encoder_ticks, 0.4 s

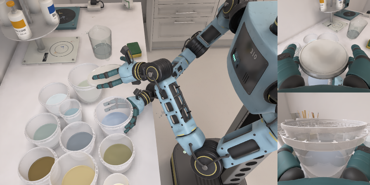R joints 16 23 -52 85 -121 -13 -122, 551 11 74, 79 61 0, 61 -79 0, 112, tips 19 -69 127, 19 71 127, -19 67 129, -19 -66 129. L joints 40 9 -45 108 17 -71 104, 557 -71 260, 72 -49 -50, -63 -77 -14, 112, tips 19 75 126, 19 -75 126, -19 -75 126, -19 75 126. Torso joints 766. Camera 486 521 874, -3 -62 -78, -100 5 0
2231,2305,1458,3016,672,1897,664,112,19,-69,127,19,71,127,-19,67,129,-19,-66,129,2503,2146,1535,3280,2236,1242,3229,112,19,75,126,19,-75,126,-19,-75,126,-19,75,126,766

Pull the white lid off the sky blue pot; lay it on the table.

2236,2305,1444,3003,668,1887,674,109,19,-29,131,19,2,126,-19,-10,119,-19,9,119,2388,2193,1543,3360,2167,1409,3293,112,19,75,125,19,-75,125,-19,-60,132,-19,61,132,765
